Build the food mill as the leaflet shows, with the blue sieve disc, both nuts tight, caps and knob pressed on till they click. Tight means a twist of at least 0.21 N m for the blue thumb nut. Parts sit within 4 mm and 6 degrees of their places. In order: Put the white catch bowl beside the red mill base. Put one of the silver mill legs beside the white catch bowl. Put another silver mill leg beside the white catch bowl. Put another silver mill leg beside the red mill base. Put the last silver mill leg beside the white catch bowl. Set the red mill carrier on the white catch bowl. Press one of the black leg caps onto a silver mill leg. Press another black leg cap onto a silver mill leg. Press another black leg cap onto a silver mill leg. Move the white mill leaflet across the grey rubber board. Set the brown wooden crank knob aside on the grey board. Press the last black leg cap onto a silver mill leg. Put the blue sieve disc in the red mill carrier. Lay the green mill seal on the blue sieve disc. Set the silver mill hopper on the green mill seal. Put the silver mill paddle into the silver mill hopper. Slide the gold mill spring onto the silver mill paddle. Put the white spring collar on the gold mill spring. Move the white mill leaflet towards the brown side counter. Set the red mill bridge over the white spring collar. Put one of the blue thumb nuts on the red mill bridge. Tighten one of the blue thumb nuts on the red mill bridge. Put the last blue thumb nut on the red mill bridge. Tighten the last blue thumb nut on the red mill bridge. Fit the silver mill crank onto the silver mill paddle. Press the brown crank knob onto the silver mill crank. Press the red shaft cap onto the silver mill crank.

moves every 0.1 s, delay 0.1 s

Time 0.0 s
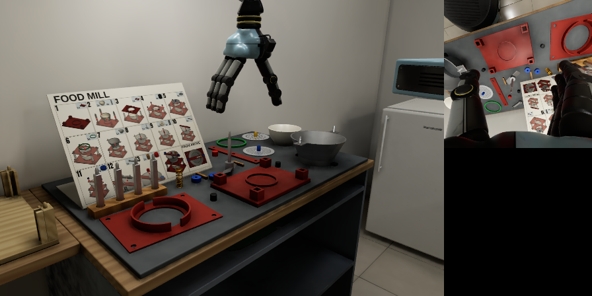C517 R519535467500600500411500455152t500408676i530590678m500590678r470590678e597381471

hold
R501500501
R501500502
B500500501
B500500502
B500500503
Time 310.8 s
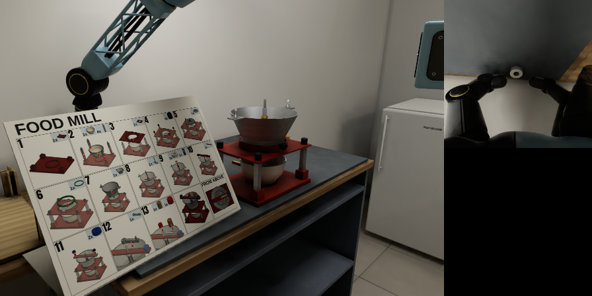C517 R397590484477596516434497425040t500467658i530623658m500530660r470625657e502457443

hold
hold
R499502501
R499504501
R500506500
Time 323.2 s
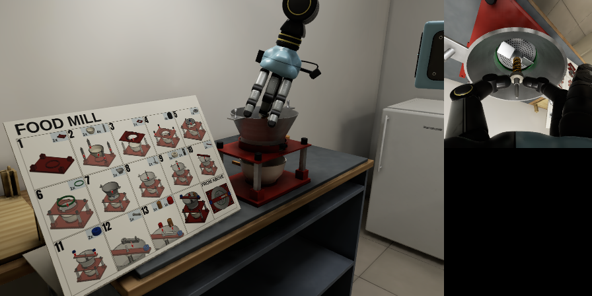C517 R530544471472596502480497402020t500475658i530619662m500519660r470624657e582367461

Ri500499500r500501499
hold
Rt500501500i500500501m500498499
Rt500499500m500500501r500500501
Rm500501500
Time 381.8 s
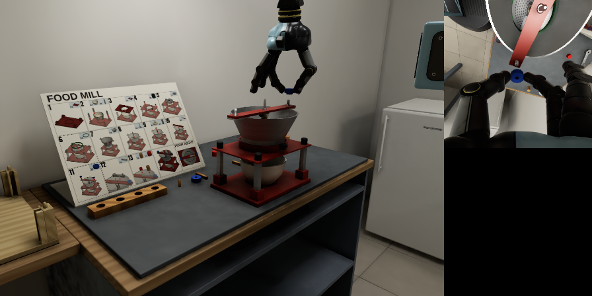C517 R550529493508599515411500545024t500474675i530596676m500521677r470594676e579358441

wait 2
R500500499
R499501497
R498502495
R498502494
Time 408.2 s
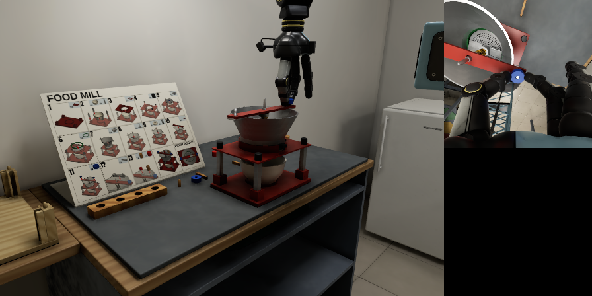C517 R549536490500600500566500575024t500475676i530601674m500522678r470598675e565364440

R500500500500554500500
R501500500500554500500
R500500499500554500500
R499499499501552500500
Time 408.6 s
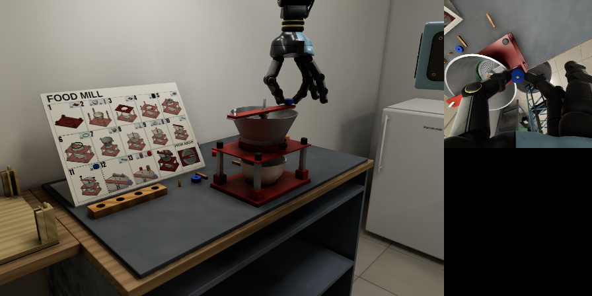C517 R549536490500600500599500513024t500475676i530600675m500522678r470594676e558366435

R499500500501551500500
R500500500500550500500e480508487
R500500500500549500500
R499500500500549500500
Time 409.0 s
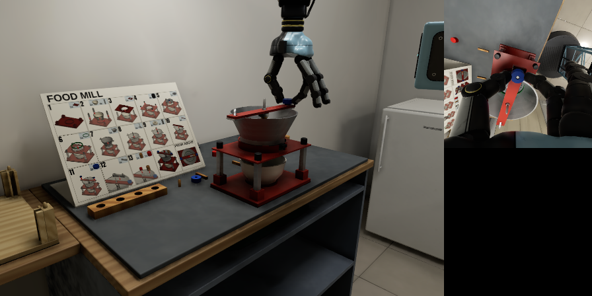C517 R549536490500600500579500439024t500475676i530599675m500522678r470594676e548369428

R499500499501549500500
R499500499501548500500
R499500500500542500500
R499500500500524500500
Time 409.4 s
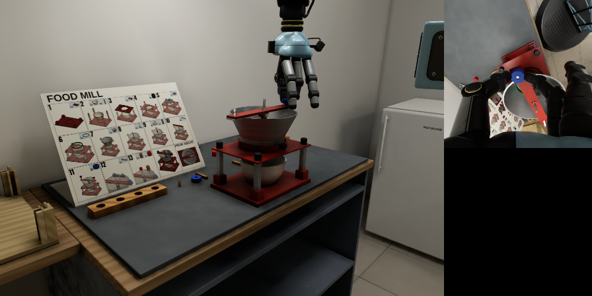C517 R549536490500600500509500400024t500475676i530599675m500522678r470594676e537376420

hold
hold
hold
Rt500506498i500499500m500492497
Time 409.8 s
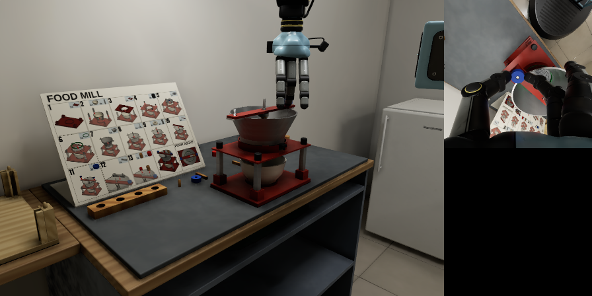C517 R549536490500600500496500400024t500475676i530599675m500522678r470594676e536376419

R500499500t500501500i500499500m500498500
Rt500499500i500501500m500501500
Ri500501500
Rt500499500m500501500
hold
Rt500497500i500503498m500504500r500504498
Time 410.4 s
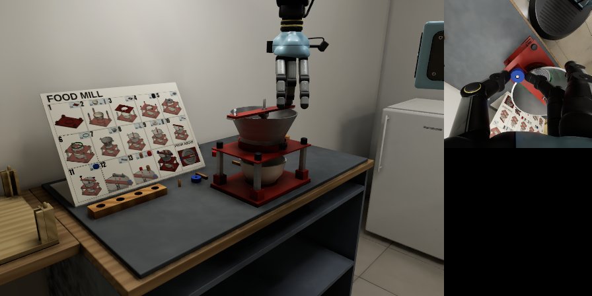C517 R549536490500600500496500400028t500472676i530600675m500524678r470594676e536376419

Rt500496500
Rt500496499
Rt500499500i500508495m500502500r500510495
Ri500515490r500517491
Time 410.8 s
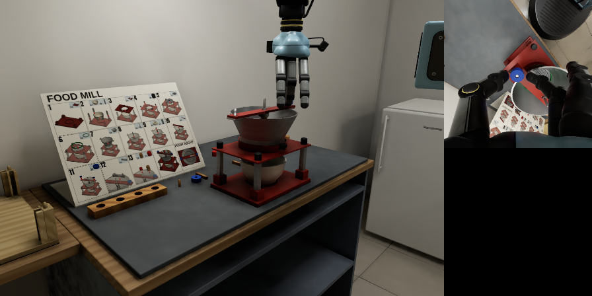C517 R549536490500600500496500400035t500469676i530604672m500527678r470599673e536376419

Ri500516489r500516491
R500500500500494500500i500514490r500516489
R500499500500476500500i500509493r500511491
R501499501500460500500i500506495r500509493
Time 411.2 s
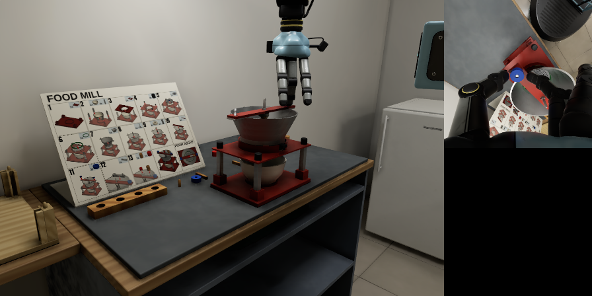C517 R549536490501600500504500400035t500469676i530620661m500528678r470617663e536376419

R501499501500453500500
R501499500500452500500
R500500500500452500500
R500500500500451500500
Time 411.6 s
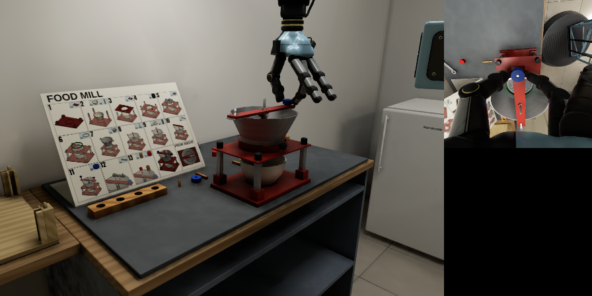C517 R549536490500600501575500433035t500469676i530624657m500528678r470625657e548369427

R500500501500450499500
R501500500500450499500
R501500500499449500500
R501500500499447500500
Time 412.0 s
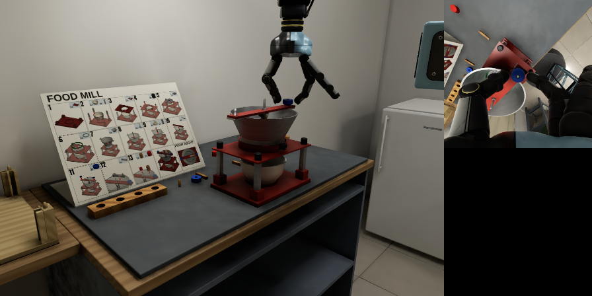C517 R549536490500600500600500505035t500469676i530624657m500528678r470624657e557366434

R500500501500446500500
R500499500500446500500
R501499499500446500500
R501500500500446500500
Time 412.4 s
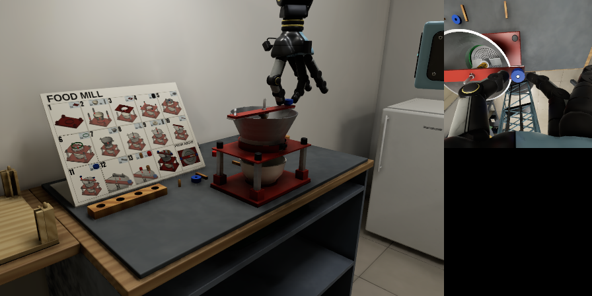C517 R549536490500600500564500577035t500469676i530624657m500528678r470624657e566363440

R500500500499446500500
R500500500499446500500
R500500501500446500500
R500500501500445500500
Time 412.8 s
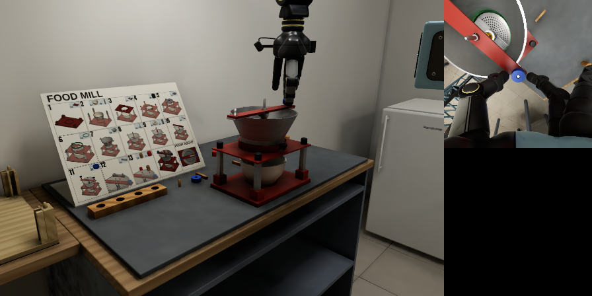C517 R549536490500600500486500599035t500469676i530624657m500528678r470624657e574362446

R500500500500445500500
R500500500500446500500
R500500500500446500500
R500501500500446500500
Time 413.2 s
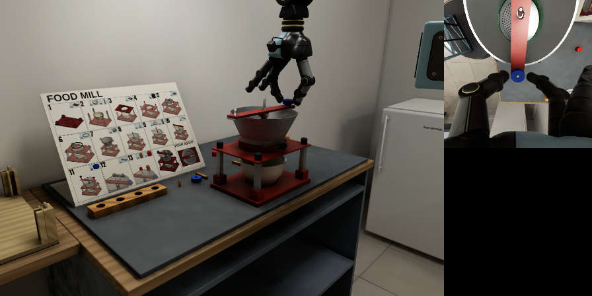C517 R549536490500600500417500556035t500469676i530624657m500528678r470624657e582362452

R500502500500446499500
R500501500500446499500
R500500500499455500500
R500500500499476500500
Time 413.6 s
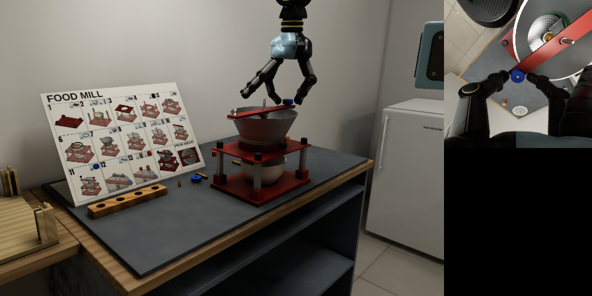C517 R549536490500600500402500482035t500469676i530624657m500528678r470624657e589363458

hold
hold
hold
Rt500504500m500497500
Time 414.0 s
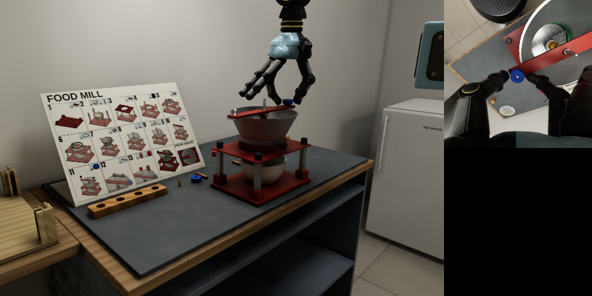C517 R549536490501600500403501476035t500469676i530624657m500528678r470624657e589364459

R499499499t500506500m500495500
Rm500495500
Rt500502500m500495500
Rt500500499m500495500
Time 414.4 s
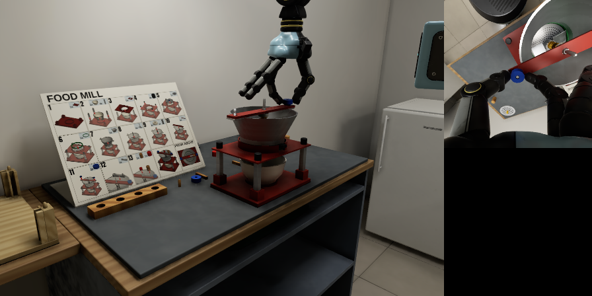C517 R549536490501600500403500476028t500473676i530624657m500524678r470624657e589363458

R500500500500504500500t500503499m500497499
R500500500500523500500t500507498i500498501m500493498r500498501
R500500500500543500500t500511497i500494505m500489496r500494505
R500500500500552500500i500492506m500487495r500493506
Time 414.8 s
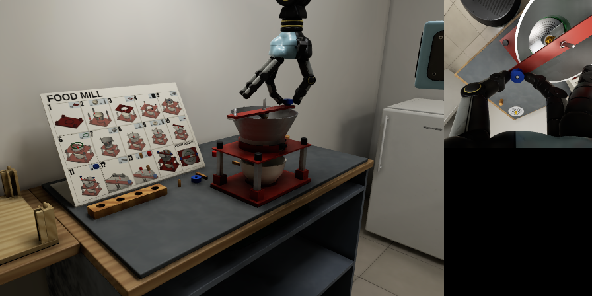C517 R549536490500600499400500510025t500474676i530622659m500522678r470622659e586363456

R500500500500553500500t500511497i500492506r500492506
R500500500501553500500i500492506r500492506
R500499500501553500500i500492505r500492506
R500499500500553500500i500492505m500487495r500492505
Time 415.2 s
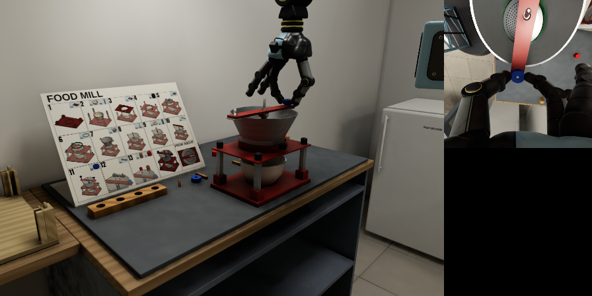C517 R549536490500600500431500572024t500475676i530613666m500522678r470613666e580363452

R501500500500554500500i500492505r500492505
R501500500500554500500i500492505m500486495r500492505
R500499500500553500500i500492505r500492505
R500500500501553500500i500491504
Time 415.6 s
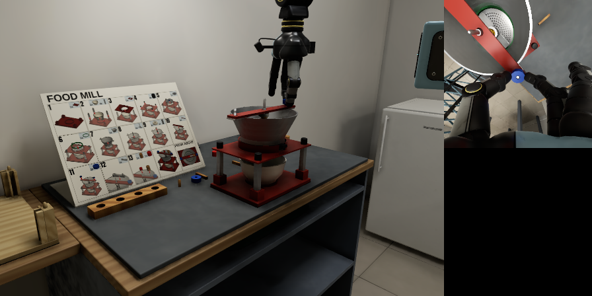C517 R549536490500600499506501600024t500475676i530604672m500523678r470604672e572363446

R500500500501553500500e484502488
R500499500500553500500i500495502r500499500
R501499500500553500500
R500500500500553500500
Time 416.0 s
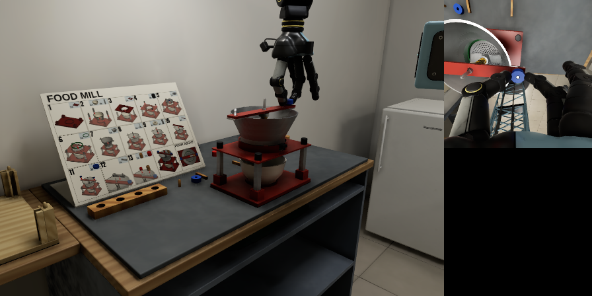C517 R549536490500600500583500556024t500475676i530595675m500522678r470599675e563364439

R500500500501553500500i500499501r500497501
R500500500501553500500
R500499499500553500500
R500499499500553500500t500509497r500497501
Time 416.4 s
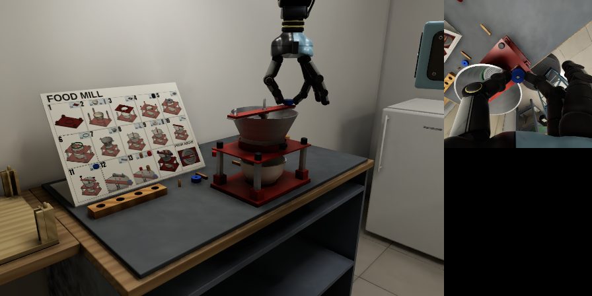C517 R549536490500600500598500479024t500475676i530595676m500523678r470597675e554367432

R500500500500549500500
R499500500501531500500
R500500500501511500500
hold
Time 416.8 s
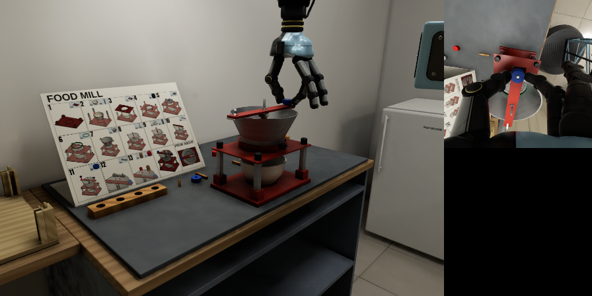C517 R549536490500600500577500436024t500475676i530595676m500523678r470594676e547369428

hold
R499499500500500500500t500507498m500489497
Rt500503499m500496499
Rt500499500m500501500
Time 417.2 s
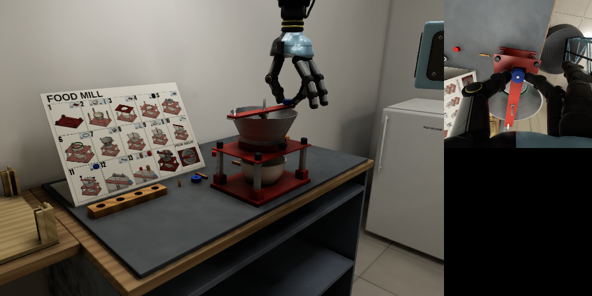C517 R549536490500600500577500436025t500475676i530595676m500523678r470594676e547369428

hold
Rt500499500
Rt500499500m500500499
Rt500497500m500502500
Rt500495500m500504500
Rt500496500m500504500
Ri500511494m500502500r500511494
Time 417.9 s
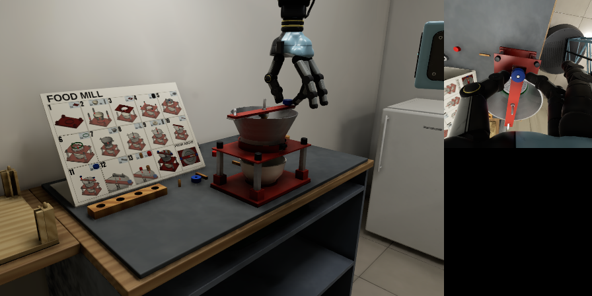C517 R549536490500600500577500436035t500470676i530595676m500528678r470594676e547369427

Ri500517491r500520489
Ri500517490r500520489
R501500500500498500500i500516489r500515490
R501499500500485500500t500501500i500514489r500512491
